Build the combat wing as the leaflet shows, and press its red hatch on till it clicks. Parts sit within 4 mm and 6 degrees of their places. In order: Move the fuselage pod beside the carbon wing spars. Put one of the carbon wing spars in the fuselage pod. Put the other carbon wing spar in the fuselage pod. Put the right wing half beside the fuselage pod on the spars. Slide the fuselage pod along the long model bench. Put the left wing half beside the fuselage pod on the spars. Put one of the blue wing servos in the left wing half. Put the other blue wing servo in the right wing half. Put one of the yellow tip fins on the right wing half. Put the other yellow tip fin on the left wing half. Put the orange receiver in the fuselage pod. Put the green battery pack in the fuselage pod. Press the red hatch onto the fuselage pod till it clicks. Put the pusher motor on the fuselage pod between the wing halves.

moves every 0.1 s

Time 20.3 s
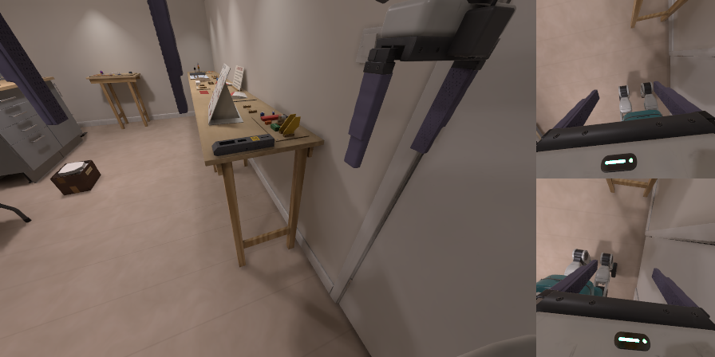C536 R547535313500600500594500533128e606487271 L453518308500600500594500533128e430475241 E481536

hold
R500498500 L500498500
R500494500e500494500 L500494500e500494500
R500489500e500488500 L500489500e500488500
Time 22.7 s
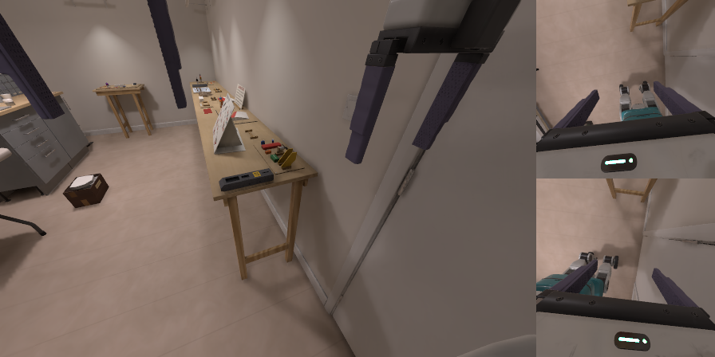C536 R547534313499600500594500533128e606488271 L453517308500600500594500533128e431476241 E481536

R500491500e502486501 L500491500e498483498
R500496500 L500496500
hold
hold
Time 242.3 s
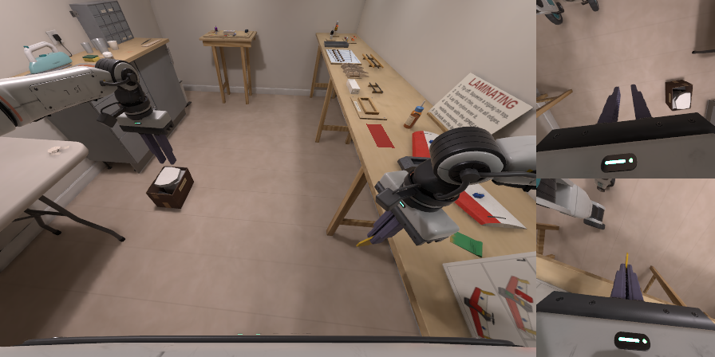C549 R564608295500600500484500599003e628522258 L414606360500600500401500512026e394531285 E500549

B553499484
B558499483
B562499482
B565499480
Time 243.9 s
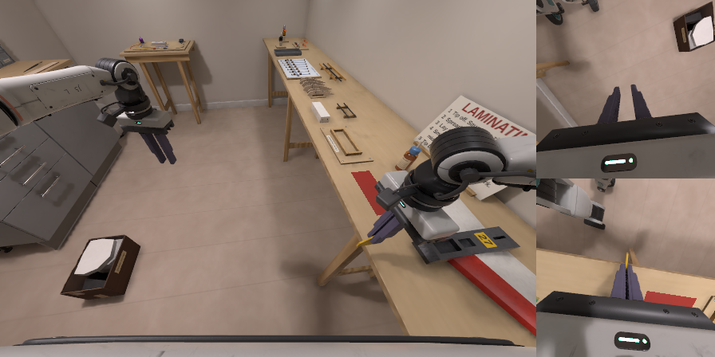C549 R564608295500600500483500599003e628522259 L414606360500600500401500512026e395531288 E500549

B537500489
B530500491
B523500493
B516500495
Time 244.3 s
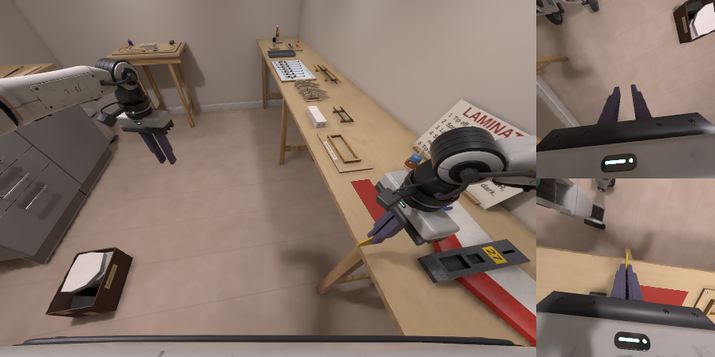C549 R564608295500600500484500599003e628522259 L414606360500600500401500512026e395531287 E500549

B508500497
hold
hold
hold
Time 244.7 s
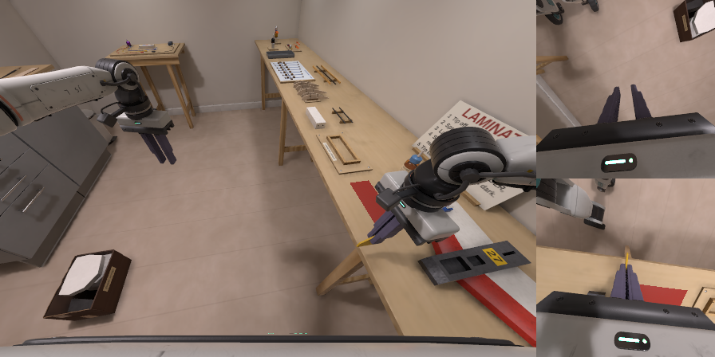C549 R564608295500600500484500599003e628522260 L414606360500600500401500512026e395531288 E500549

hold
hold
hold
R511499507501500500500
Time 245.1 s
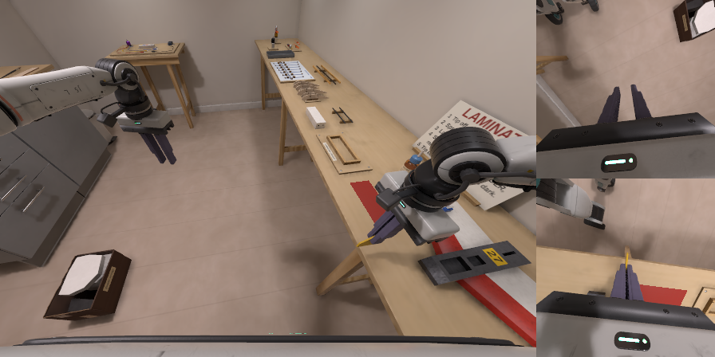C549 R565608295500600500483500599003e628522260 L414606360500600500401500512026e395531288 E500549

R524499515502500499500
R535499522502500499500e510514482
R542498526503500498500
R545498528503500498500
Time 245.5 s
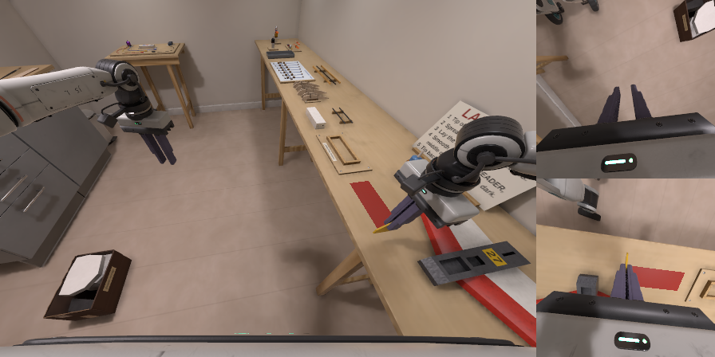C549 R581608305501600503483497599003e632527252 L414606360500600500401500512026e395531288 E500549

R545497528503500498500
R545497529503500497500
R545498529504500497500
R545498528504500498500
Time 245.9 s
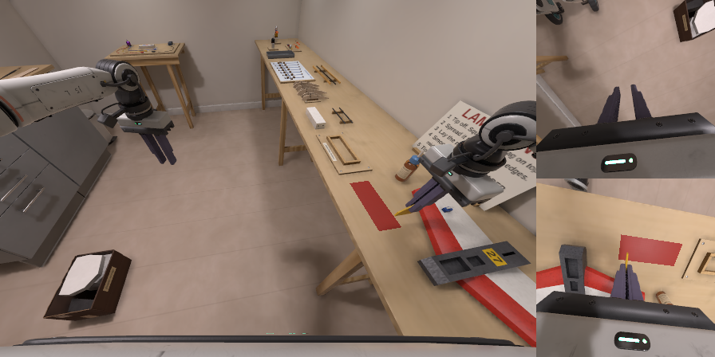C549 R601607318504600508483493598003e634530248 L414606360500600500401500512026e395531288 E500549

R544498528504500498500
R544497528503500498500
R544497528503499498500e497494507
R544498528504499498500e497495508
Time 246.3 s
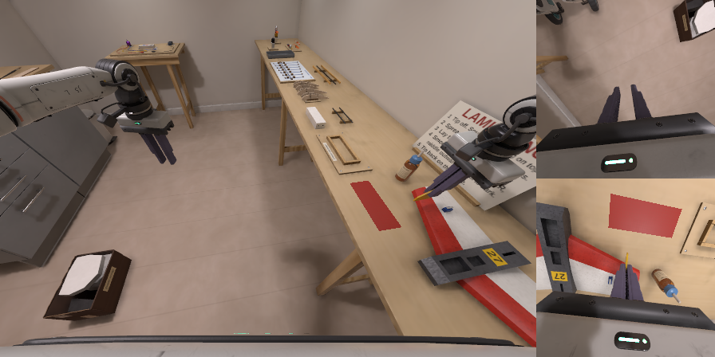C549 R618606328506599511482490598003e633529249 L414606360500600500401500512026e395531288 E500549

R544497529504500497500
R543500527503500497500
R539503525503500498500
R524508516
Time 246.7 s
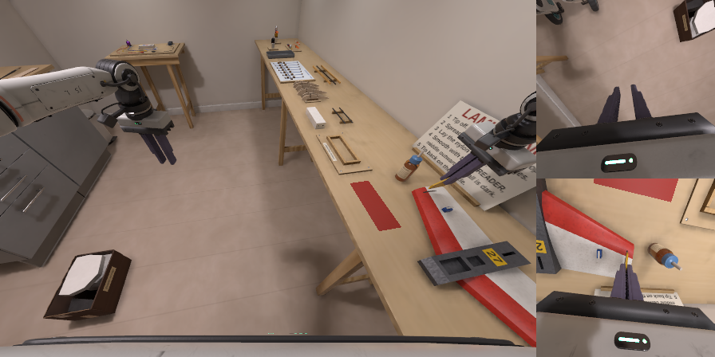C549 R638606341508598516482486597003e631529255 L414606360500600500401500512026e395531288 E500549

R508512506
R500509501501500499500
R499504500
hold
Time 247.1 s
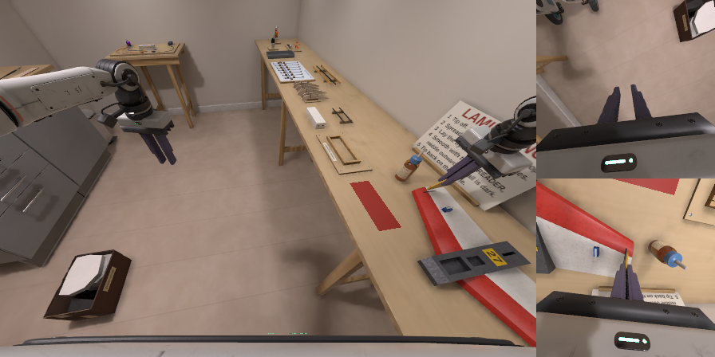C549 R639609342509598517482485597003e631530257 L414606360500600500401500512026e395531288 E500549

hold
hold
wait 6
R498503499
R497506499
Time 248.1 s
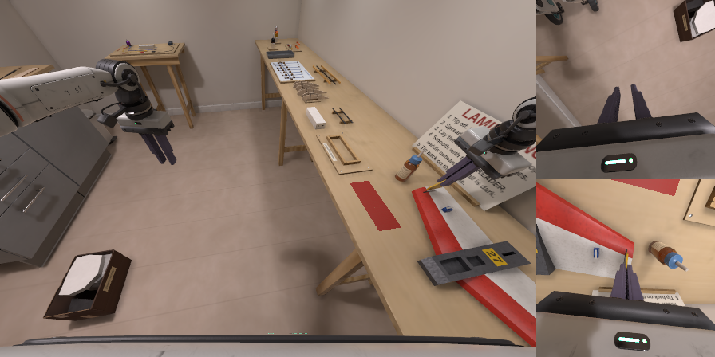C549 R638610342509598517482485597003e631530256 L414606360500600500401500512026e395531288 E500549

R498507499
R499506500
R500504499
hold
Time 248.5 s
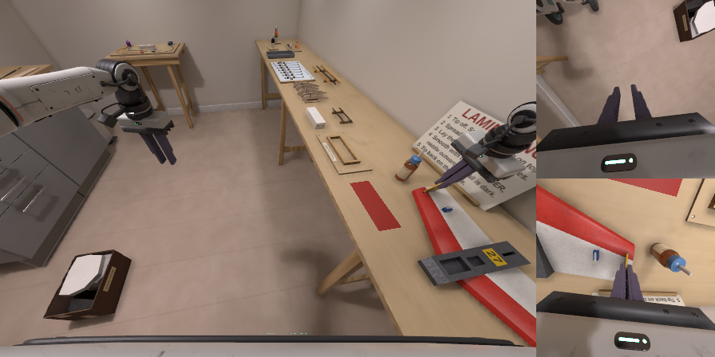C549 R638612341509598517482485597003e631530257 L414606360500600500401500512026e395531288 E500549

R500501498
R500501498499500500500
R499502500495500500500
R498503502492500500500
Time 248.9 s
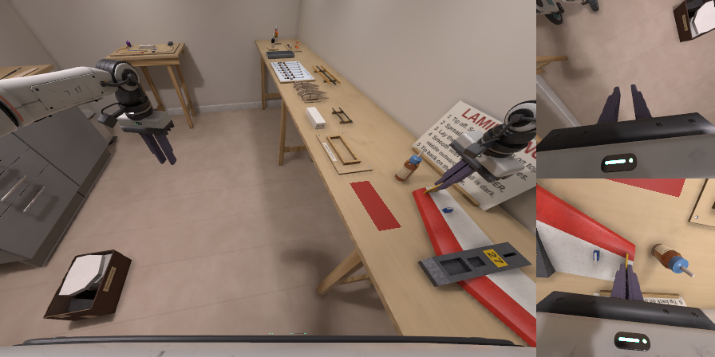C549 R637613341509599514482488598003e630530258 L414606360500600500401500512026e395531288 E500549

R499503503492500502500
R501503502493500504500
R502503501494500506500
R501503502495500506500
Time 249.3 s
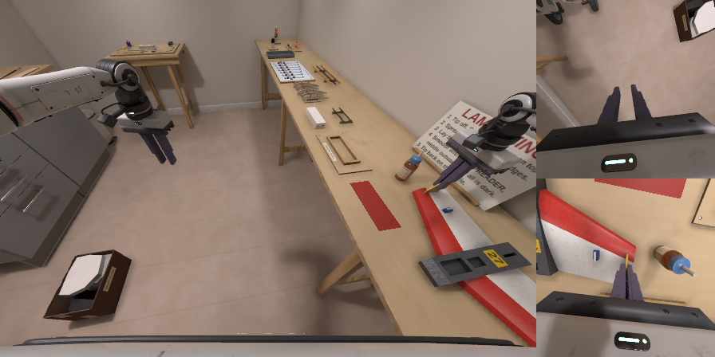C549 R638614342502600502482499598003e625531267 L414606360500600500401500512026e395531288 E500549

R500502502497500504500
hold
hold
hold
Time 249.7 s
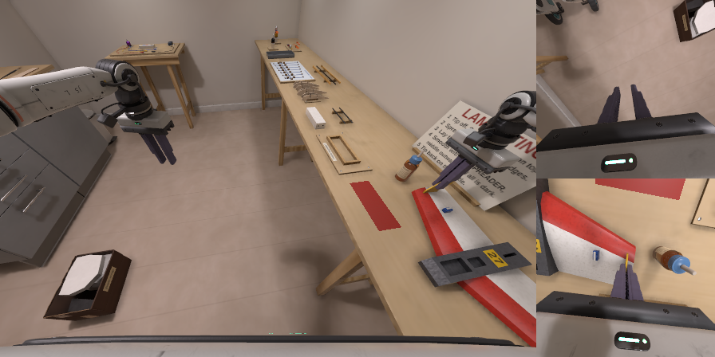C549 R638615342500600500482500598003e623532270 L414606360500600500401500512026e395531288 E500549

R501504499
R502508499500500500521
R501506499
R500502500
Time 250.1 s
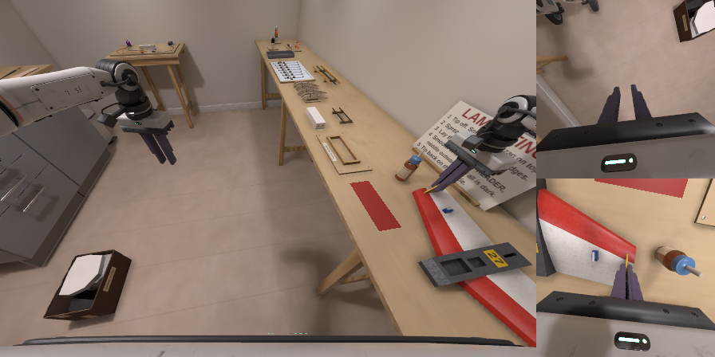C549 R638617342499600500482500598003e623533270 L414606360500600500401500512026e395531288 E500549

hold
hold
hold
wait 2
R500488500 L510496493500493500500
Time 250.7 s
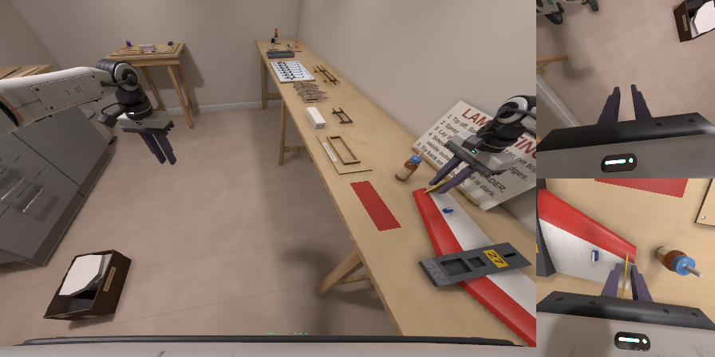C549 R638617342500600500482500598024e623533270 L414606360500600500401500512026e395531288 E500549

R499474500 L520491485500485500500
R495464497e503482493 L529485478500479500500
R488462493 L535483474500475500500
R475470486 L537483472499473500500
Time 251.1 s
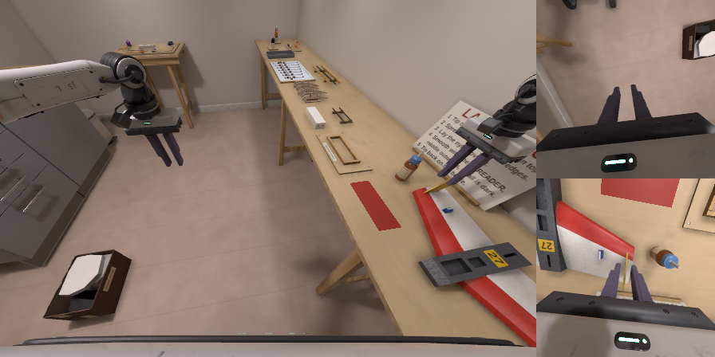C549 R635603341500600500482500598024e625526266 L426601352500600501402500483026e391527285 E500549

R464480480 L537483472499472499500
R459485478 L538482472499472499500
R458486479 L538482472499472500500
R458486479499500500500 L537483473499472500500
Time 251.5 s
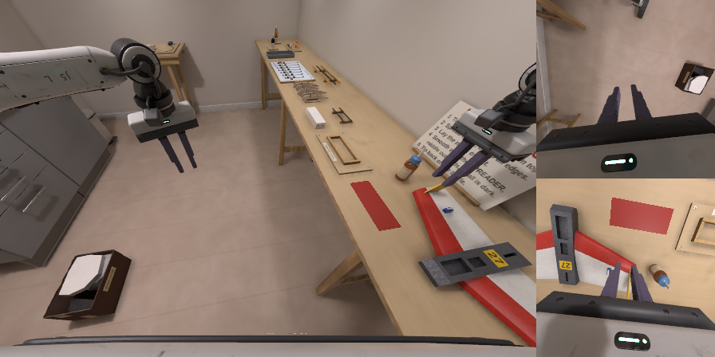C549 R619595332500600501482499598024e630524257 L443593340500600500417500444026e392522284 E500549

R458485478 L536484474500473500500
R458485478 L528487479500478499500
R459486479 L520491485499485499500e507490502
R467489483 L511495492499492499500
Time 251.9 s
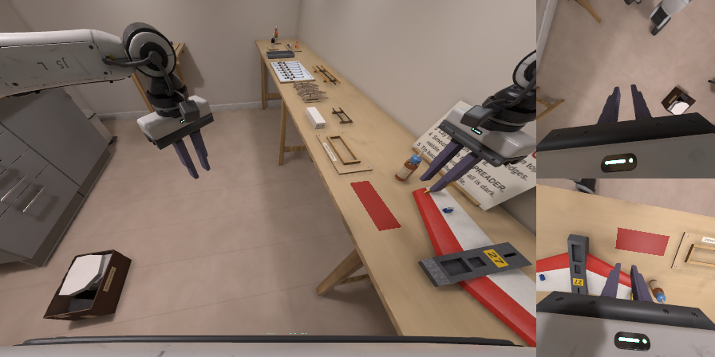C549 R601589322501600500482500598024e631523253 L455587330500600501439500420026e395517285 E500549

R478492489e499494499 L505498497499496500500
R488496494
R494499498 L500500500500500500500
R498500499
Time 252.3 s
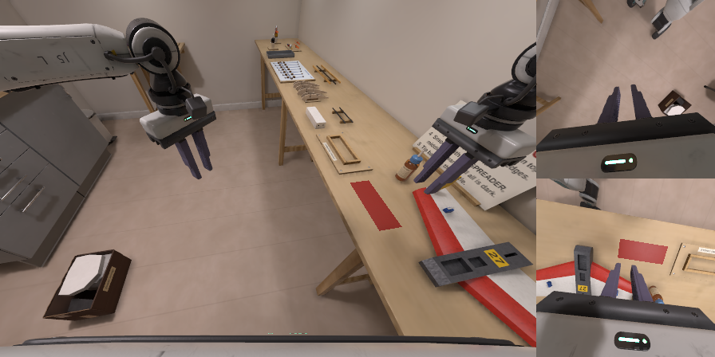C549 R594586319500600500482500598024e631521253 L457586329500600500442500418026e396516286 E500549

hold
hold
hold
B498500499
B494500494
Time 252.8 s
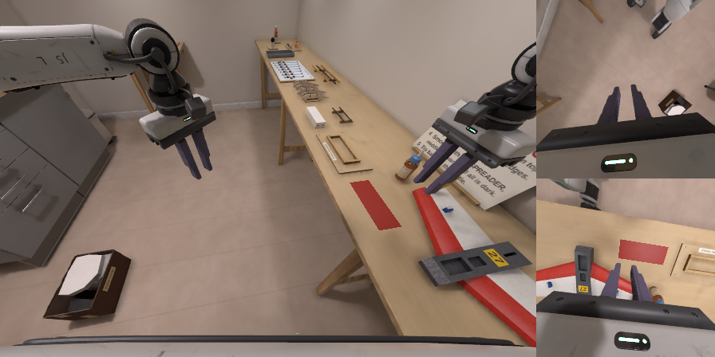C549 R594586318500600500482500598024e631521253 L456586329500600500442500418026e395516285 E500549

B488500488
B481500482
B474501476
L501499500 B468501470
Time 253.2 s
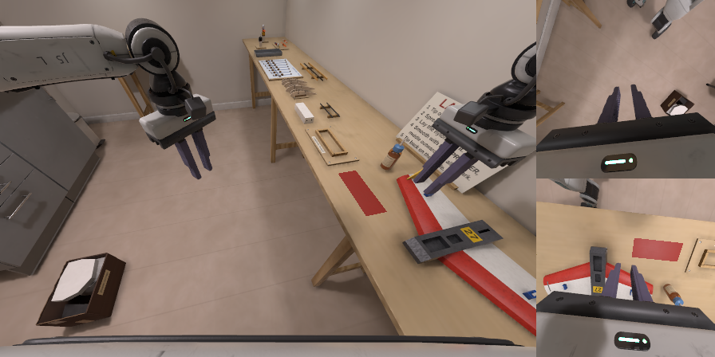C549 R594586318500600499482501598024e631521253 L456586329500600500442500418026e395516285 E500549

B462501464
R501500499 B457501459
B452502454
L500500499 B447503449
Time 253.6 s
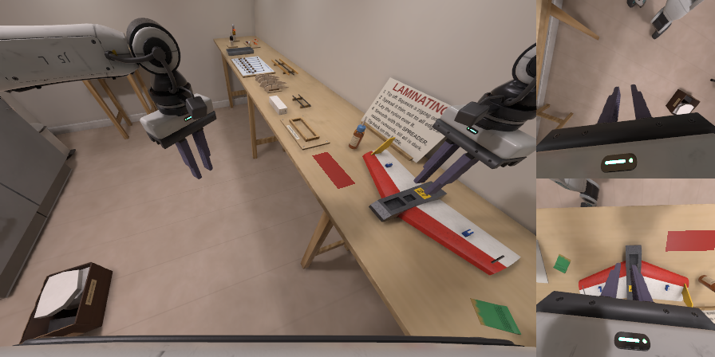C549 R594586318500600500482500598024e630521258 L457586330500600500442500418026e394516286 E500549

R500499499 B443503445
B439503442
B436504439
B433504436
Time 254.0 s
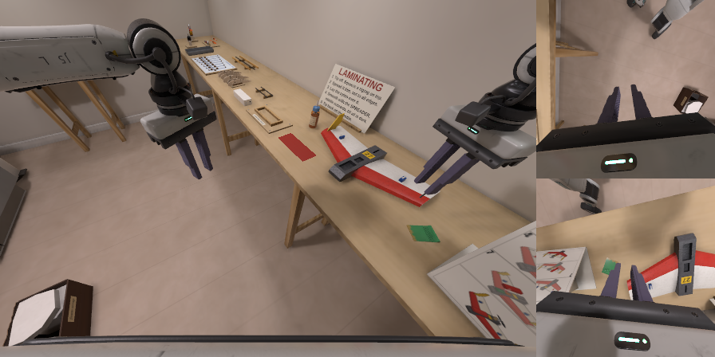C549 R594586318500600500482500598024e630521260 L457586330500600500442500418026e394516287 E500549

L500499500 B431504434
B430504432
B429505431
B428505431
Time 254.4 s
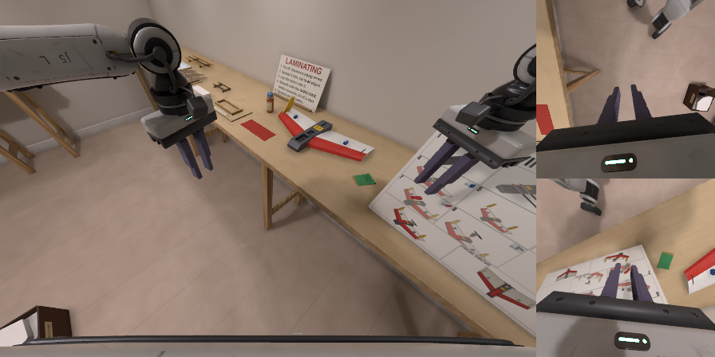C549 R594586318500600500482500598024e630521260 L457586330500600500442500418026e394516287 E500549

B428505432
B429504432
R500500500 B431504433
B433504435
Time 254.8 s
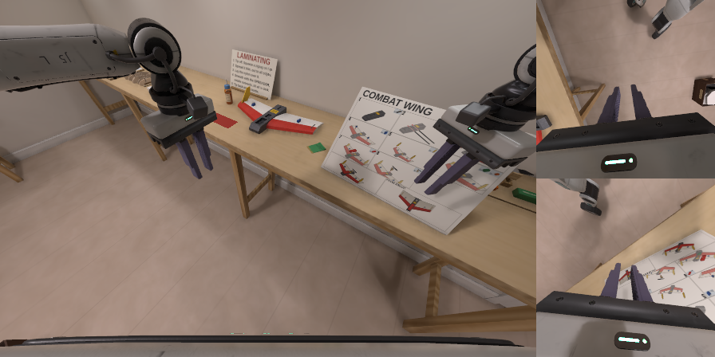C549 R594586318500600500482500598024e630521260 L457586330500600500442500418026e394516287 E500549

B435504438
B438504441
B442503444
L499501500 B446503448
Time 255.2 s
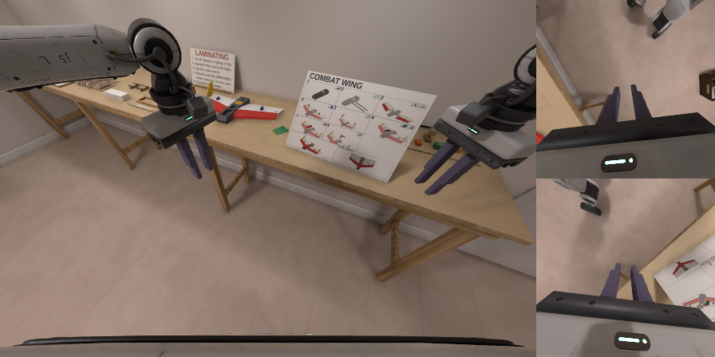C549 R594586318500600500482500598024e630521258 L457586330500600500442500418026e394516287 E500549

B450502452
R499500501 B455502457
B461501462
B467501468
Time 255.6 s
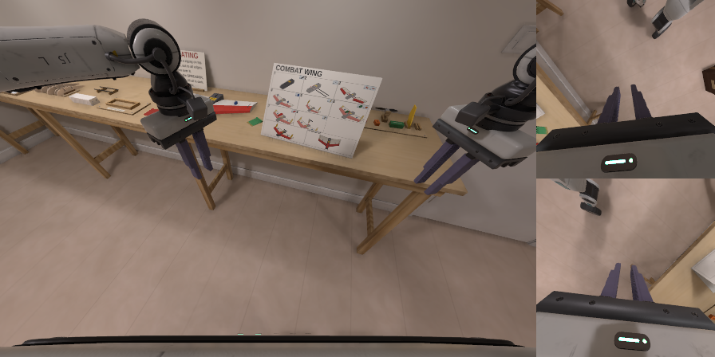C549 R594586319500600500482500598024e630521256 L457586330500600500442500418026e395516287 E500549

B473501474
R499500501 L499500501 B479500480
B485500486
L499500501 B491500492
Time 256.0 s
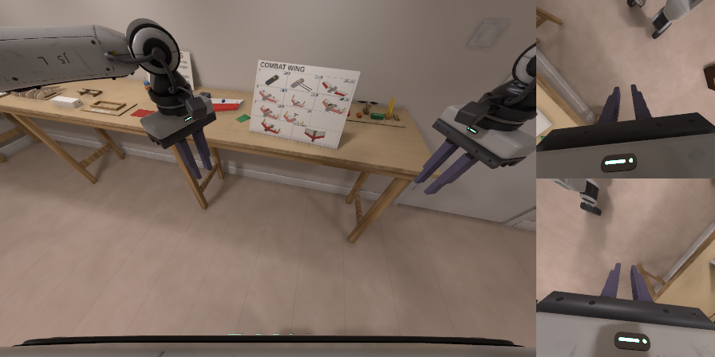C549 R594586319500600500482500598024e631521254 L457586330500600500442500418026e395516286 E500549

B498500496
B506500493
B514500485
L501501501 B521499476
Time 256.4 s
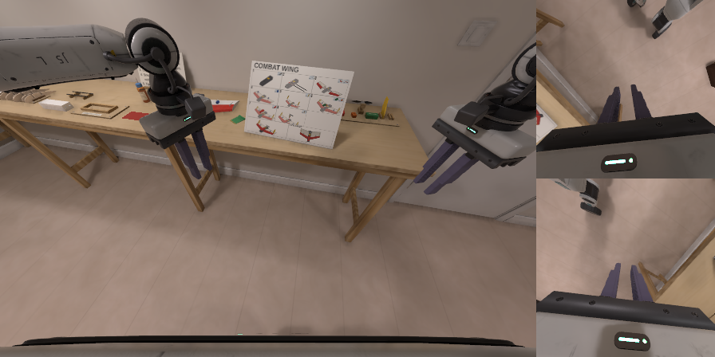C549 R594586319500600500482500598024e631521253 L456586330500600500442500418026e395516284 E500549

B528499467
B534499459
L501501501 B541498451
R501501500 B547497444
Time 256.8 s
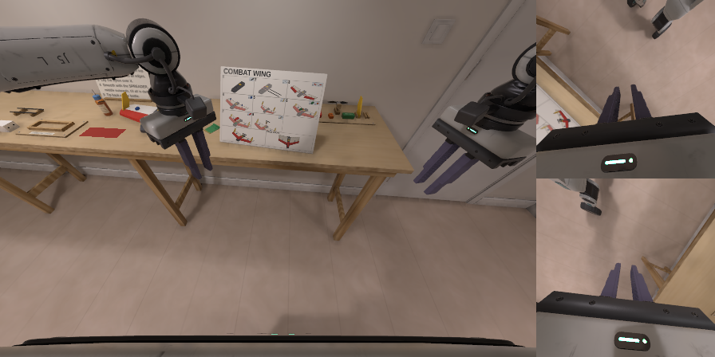C549 R594586319500600500482500598024e630521253 L457586330500600500442500418026e394516281 E500549

B552497438
B557497433
B561496429
L501500501 B564496425
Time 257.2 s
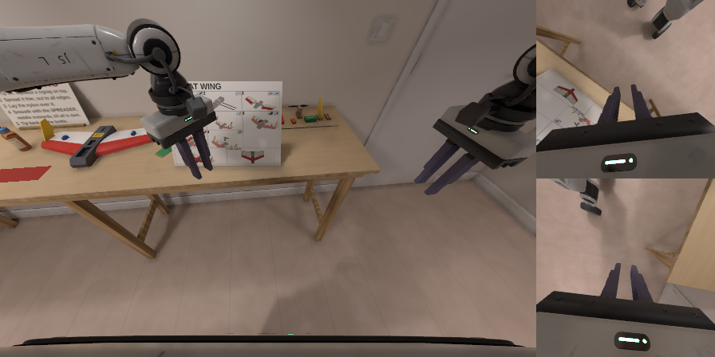C549 R595586318500600500482500598024e630521253 L457586330500600500442500418026e394516279 E500549

R501500500 B566495422
B567495420
B568495419
B568495420
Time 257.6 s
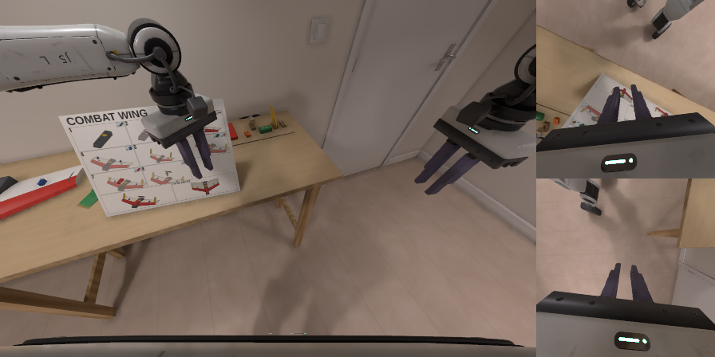C549 R595586318500600500482500598024e630521253 L457586330500600500442500418026e394516279 E500549

B567495421
B565495423
B562495427
B558496431
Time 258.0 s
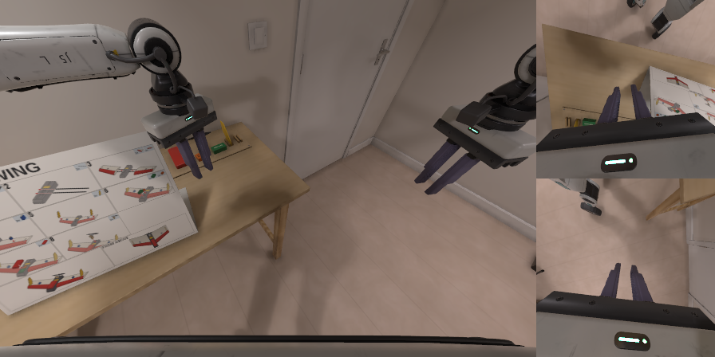C549 R594586318500600500482500598024e630521253 L457586330500600500442500418026e394516280 E500549

B554497436
B549497442
R500500500 B544498448
B537499455
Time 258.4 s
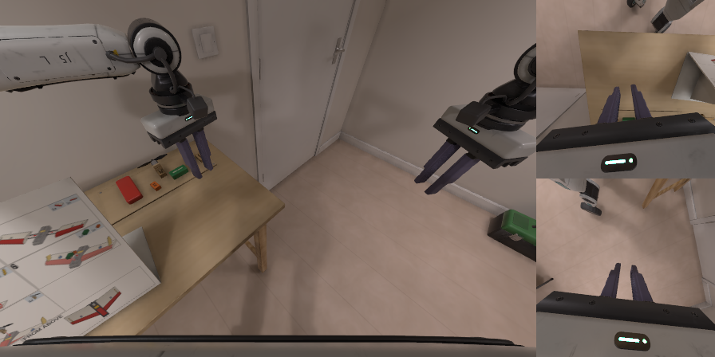C549 R594586318500600500482500598024e630521253 L457586330500600500442500418026e395516282 E500549

L499500499 B531499463
R499499499 B524499472
B516500481
R499500500 B509500490
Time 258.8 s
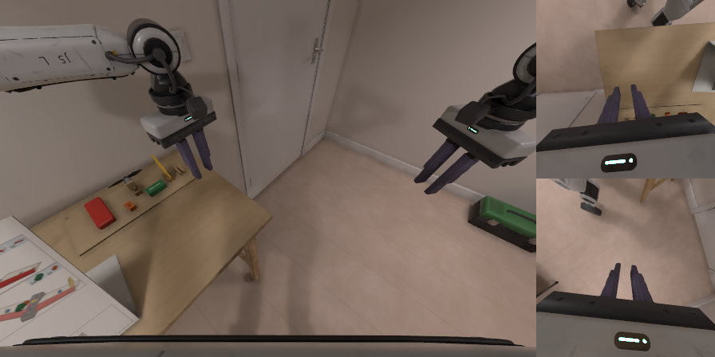C549 R594586318500600500482500598024e631521252 L457586330500600500442500418026e395516285 E500549

L499499498
hold
hold
hold
